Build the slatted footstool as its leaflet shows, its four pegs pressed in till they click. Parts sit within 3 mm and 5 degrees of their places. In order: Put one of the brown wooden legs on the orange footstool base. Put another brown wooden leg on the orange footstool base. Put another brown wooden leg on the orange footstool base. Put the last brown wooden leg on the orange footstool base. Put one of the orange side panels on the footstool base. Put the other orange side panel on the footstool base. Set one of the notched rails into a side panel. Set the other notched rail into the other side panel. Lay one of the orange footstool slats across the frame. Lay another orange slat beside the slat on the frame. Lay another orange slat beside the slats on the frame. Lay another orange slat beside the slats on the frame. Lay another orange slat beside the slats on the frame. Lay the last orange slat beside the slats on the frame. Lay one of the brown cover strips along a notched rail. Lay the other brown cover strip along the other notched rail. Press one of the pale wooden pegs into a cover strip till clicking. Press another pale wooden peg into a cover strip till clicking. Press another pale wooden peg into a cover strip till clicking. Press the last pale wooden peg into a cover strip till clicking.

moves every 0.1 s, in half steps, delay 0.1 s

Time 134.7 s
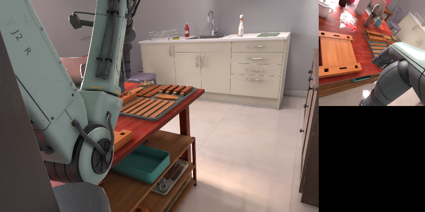C521 R468542410500600500475500597115t519487648i527625649m505626650r484626645e462551330

hold
Rm500498500
Ri497500500m500477498r500488501
Ri495500500m501448482r500451492
Ri493500499m502436455r502430465
Rm502455450r503442438
Rm502481465r503474446
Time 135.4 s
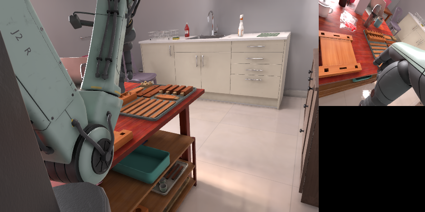C521 R468542410500600500475500597086t519487647i521622649m506562618r484562623e462551330

Rm501496487r501495471
Rm500498492r500500491
Rm500500494
Rm500500496 B500500498
B500500493
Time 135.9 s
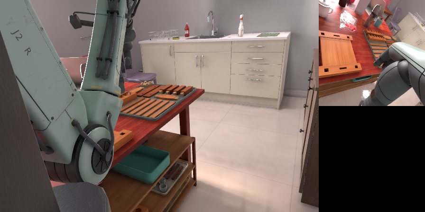C521 R468542410500600500475500597081t520487647i520621650m508553590r486549580e462551330

B500500485
B500500478
R502500500 B500500471
B500500465
B500500459
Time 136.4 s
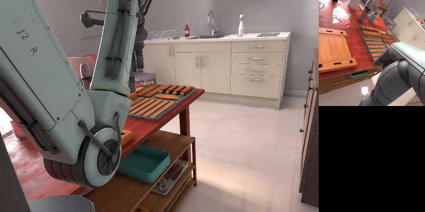C521 R478542408500600500483500599081t520487647i520621650m508553590r486549580e465551330

B500500454
B500500449
R502500500 B500500445
B500500441
B500500438
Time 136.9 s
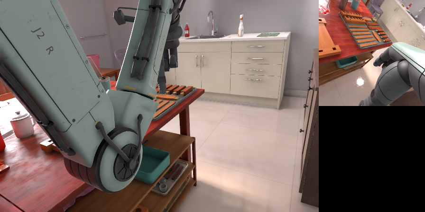C521 R502542402500600500502500600081t520487647i520621650m508553590r486549580e474551327

B500500436
B500500434
B500500434
B500500434
B500500435
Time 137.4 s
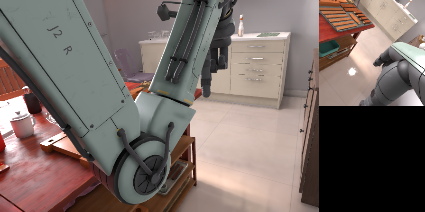C521 R531542386500600500527500596081t520487647i520621650m508553590r486549580e485551321

B500500436
B500500439
B500500443
B500500446
B500500450
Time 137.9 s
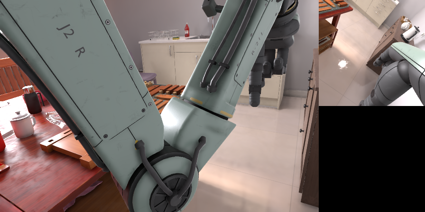C521 R554542366500600500549500587081t520487647i520621650m508553590r486549580e494551313

B500500455
B500500461
R498500500 B500500467
B500500474
B500500481
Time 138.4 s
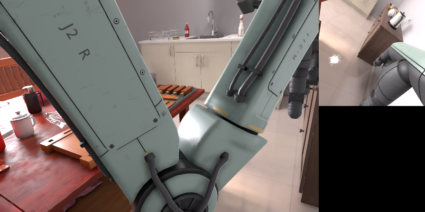C521 R566542349500600500562500578081t520487647i520621650m508553590r486549580e499551306

B500500488
R498500502 B500500494
B502500499
B505500500
R502500502 B509500501
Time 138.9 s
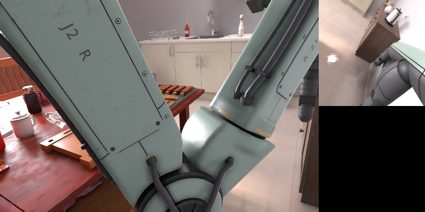C521 R568542346500600500565500576081t520487647i520621650m508553590r486549580e500551305

B513500501
B518500500
B522500500
B525500500
B529500500
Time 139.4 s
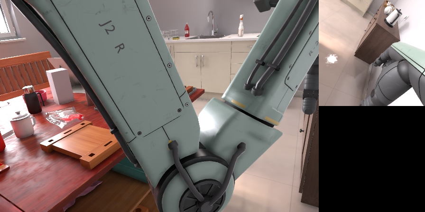C521 R574542354500600500565500576081t520487647i520621650m508553590r486549580e505551311

B533500500
B536500500
B540500500
B543500500
B546500500
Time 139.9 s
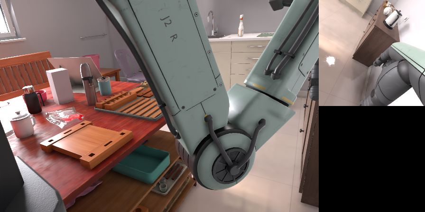C521 R588542369500600500565500576081t520487647i520621650m508553590r486549580e518551326

B549500500
B552500500
B554500500
B556500500
B559500501
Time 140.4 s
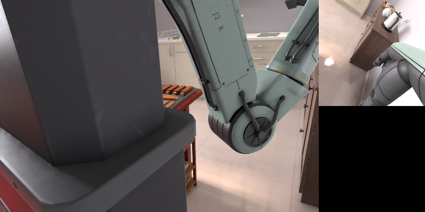C521 R606542391500600500565500576081t520487647i520621650m508553590r486549580e536551347

B561500501
B562500500
B563500500
B564500500
B564500500
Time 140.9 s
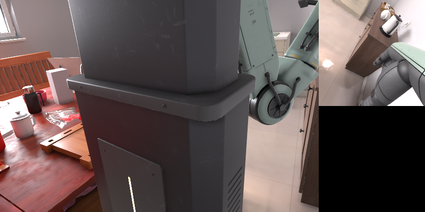C521 R629542417500600500565500576081t520487647i520621650m508553590r486549580e558551373

B565500500
B566500500
B566500500
B566500500
B565500500
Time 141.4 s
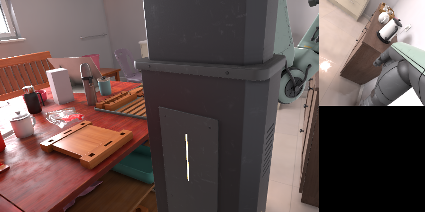C521 R655542448500600500565500576081t520487647i520621650m508553590r486549580e587551407

B564500500
B563500500
B562500500
B560500501
B558500501
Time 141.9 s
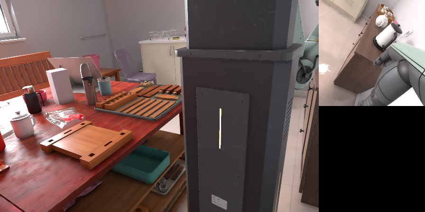C521 R676542472500600500565500576081t520487647i520621650m508553590r486549580e605551428

B556500500
B554500500
B552500500
B549500500
B546500500
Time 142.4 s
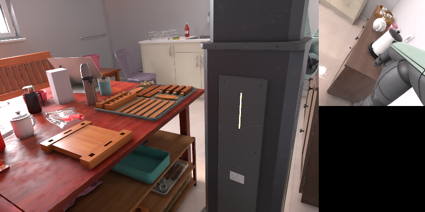C521 R696542496500600500565500576081t520487647i520621650m508553590r486549580e626551452

B543500500
B540500500
B536500500
B533500500
B530500500
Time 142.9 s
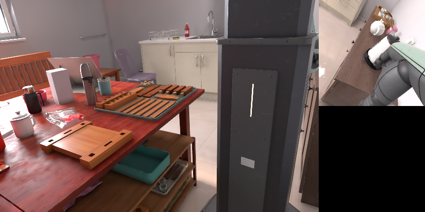C521 R710542513500600500565500576081t520487647i520621650m508553590r486549580e641551470

B525500500
B521500500
B518500500
B514500500
B509500500
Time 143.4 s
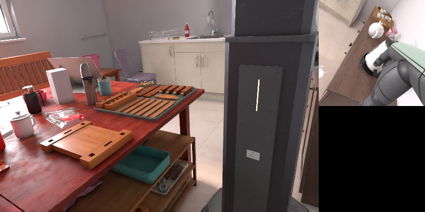C521 R718542523500600500565500576081t520487647i520621650m508553590r486549580e650551481

B505500500
B502500501
B500500504
B499500508
B500500514
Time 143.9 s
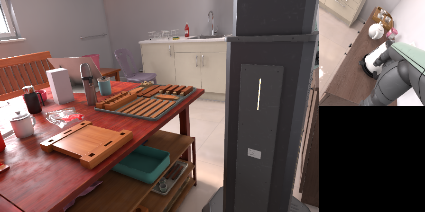C521 R719542525500600500564500577081t520487647i520621650m508553590r486549580e651551483

B500500519
B500500523
B500500527
R498498500 B500500532
B500500537
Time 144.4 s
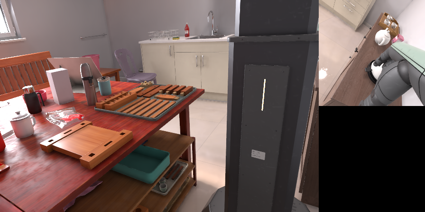C521 R713542534500600500557500582081t520487647i520621650m508553590r486549580e649551486

B500500540
B500500544
B500500548
R498500500 B500500551
B500500554
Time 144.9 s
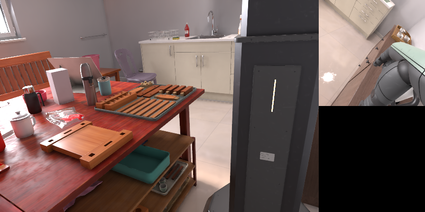C521 R698542551500600500542500591081t520487647i520621650m508553590r486549580e644551492

B500500557
R500500502 B500500560
B500500562
B500500564
B500500566
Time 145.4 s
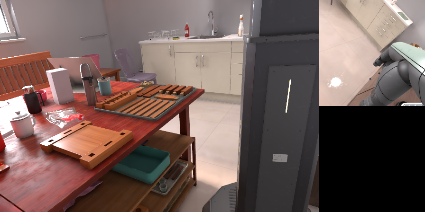C521 R674542570500600500520500598081t520487647i520621650m508553590r486549580e636551500

B500500567
B500500568
B500500569
B500500569
B500500569
